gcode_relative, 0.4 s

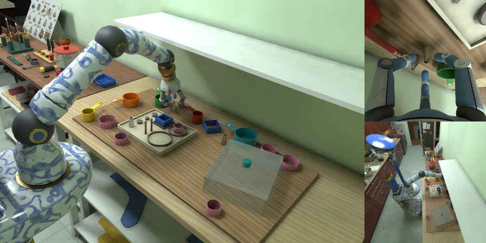R 702 43 925, 36 10 -93, -18 98 3, 44, tips 0 -30 146, 26 15 147, -26 15 147. Base. Camera -218 -804 1585, 65 55 -52, 68 -73 6

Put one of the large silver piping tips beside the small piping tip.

G91 G1 X0.8 Y-0.2 Z-25.0 A-0.3 B8.7 C0.2 S44.1
